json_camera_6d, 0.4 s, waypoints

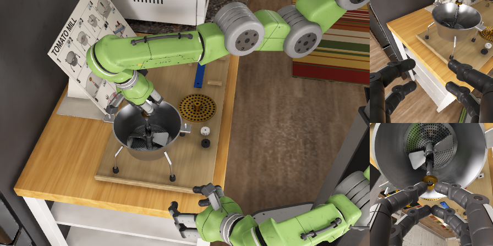R -100 -50 1084, 25 36 90, -79 -46 40, 8, tips 19 -12 146, 18 12 146, -18 6 144, -18 -8 144. L 11 179 877, -51 -11 85, 78 -47 41, 44, tips 18 30 146, 18 -30 146, -18 -30 146, -18 30 146. Base. Camera 1003, 0 -65 -76
{"right": {"position": [-0.100, -0.050, 1.084], "rotation": [-0.556, 0.812, -0.176, -0.793, -0.456, 0.404], "gripper": 0.008, "thumb": [0.019, -0.012, 0.146], "index": [0.018, 0.012, 0.146], "middle": [-0.018, 0.006, 0.144], "ring": [-0.018, -0.008, 0.144]}, "left": {"position": [0.011, 0.179, 0.877], "rotation": [-0.355, -0.876, -0.326, 0.781, -0.469, 0.412], "gripper": 0.044, "thumb": [0.018, 0.030, 0.146], "index": [0.018, -0.030, 0.146], "middle": [-0.018, -0.030, 0.146], "ring": [-0.018, 0.030, 0.146]}, "base": [0.000, 0.000, 0.000]}

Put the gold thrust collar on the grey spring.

{"right": {"position": [-0.100, -0.045, 1.090], "rotation": [-0.556, 0.812, -0.178, -0.794, -0.456, 0.401], "gripper": 0.000, "thumb": [0.019, -0.007, 0.144], "index": [0.018, 0.005, 0.143], "middle": [-0.018, 0.005, 0.143], "ring": [-0.018, -0.006, 0.143]}, "left": {"position": [0.010, 0.179, 0.877], "rotation": [-0.356, -0.876, -0.324, 0.781, -0.470, 0.412], "gripper": 0.045, "thumb": [0.018, 0.031, 0.146], "index": [0.018, -0.030, 0.147], "middle": [-0.018, -0.030, 0.147], "ring": [-0.018, 0.030, 0.147]}, "base": [0.000, 0.000, 0.000]}
